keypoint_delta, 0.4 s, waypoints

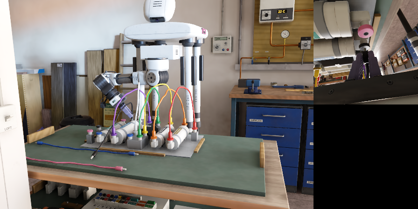R -141 321 1435, 65 76 -6, 10 0 100, 13. Base. Camera 429, 0 18 98, 100 2 0

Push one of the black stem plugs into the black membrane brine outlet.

R501512499501499513498499488 B500500500
